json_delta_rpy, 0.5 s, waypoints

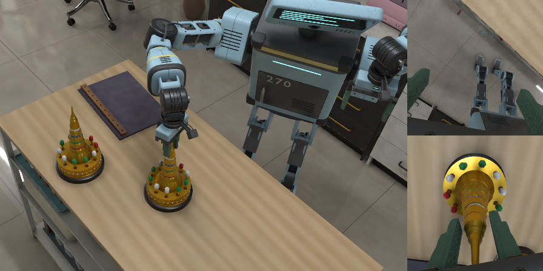R 574 -290 229, 1 0 -100, 98 -19 1, 35. L 364 234 427, 0 0 -100, 0 -100 0, 110. Base. Camera 1525 57 1356, -67 -17 -72, -34 94 9

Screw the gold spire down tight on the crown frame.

{"right": {"position": {"x": 0.4, "y": -0.1, "z": -0.1}, "rotation": {"roll": -0.1, "pitch": -0.1, "yaw": 63.4}}}
